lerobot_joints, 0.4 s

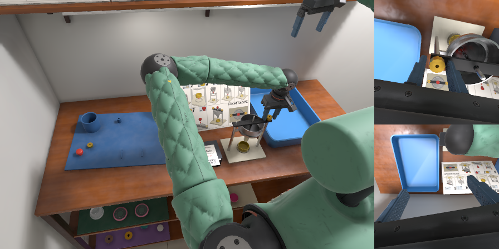R joints 129 65 -93 113 -61 113 -126, 583 -378 599, 0 0 -100, 0 100 0, 110. L joints 102 -1 -99 106 99 -78 89, 520 -293 234, 0 1 -100, 27 96 0, 37. Torso joints 713. Base. Camera 16 380 1004, 59 -30 -75, -41 -91 4
{"right_j1.pos": 128.8, "right_j2.pos": 65.0, "right_j3.pos": -92.7, "right_j4.pos": 113.2, "right_j5.pos": -61.2, "right_j6.pos": 112.6, "right_j7.pos": -126.4, "right_grip.pos": 100, "left_j1.pos": 102.0, "left_j2.pos": -1.3, "left_j3.pos": -99.3, "left_j4.pos": 105.5, "left_j5.pos": 98.9, "left_j6.pos": -77.9, "left_j7.pos": 89.4, "left_grip.pos": 34, "t1.pos": 713.2, "forward.pos": 0.0, "left.pos": 0.0, "turn_left.pos": 0.0}

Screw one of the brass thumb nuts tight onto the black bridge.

{"right_j1.pos": 128.9, "right_j2.pos": 64.9, "right_j3.pos": -92.7, "right_j4.pos": 113.1, "right_j5.pos": -61.1, "right_j6.pos": 112.6, "right_j7.pos": -126.4, "right_grip.pos": 100, "left_j1.pos": 105.1, "left_j2.pos": -1.8, "left_j3.pos": -101.8, "left_j4.pos": 105.6, "left_j5.pos": 101.3, "left_j6.pos": -74.5, "left_j7.pos": 140.7, "left_grip.pos": 34, "t1.pos": 712.7, "forward.pos": 0.0, "left.pos": 0.0, "turn_left.pos": 0.0}
